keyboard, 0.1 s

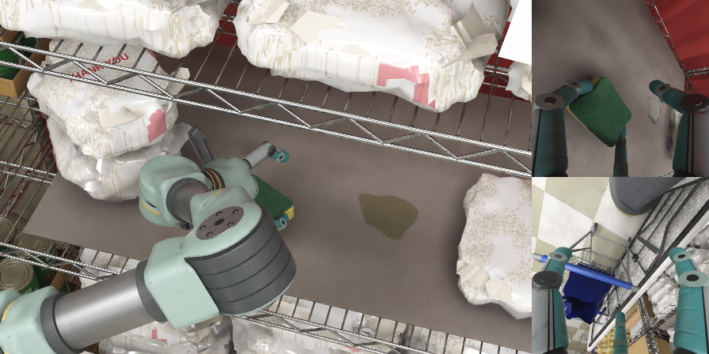R -12 849 245, 0 100 0, 29 0 96, 142, tips 0 -82 147, 71 41 147, -71 41 147. L -3 1028 876, 52 64 56, 43 -77 47, 91, tips 0 54 147, 46 -25 147, -46 -25 147. Camera 1080, 0 75 66, 100 0 0

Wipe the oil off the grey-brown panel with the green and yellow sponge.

L> index 1 -1 0
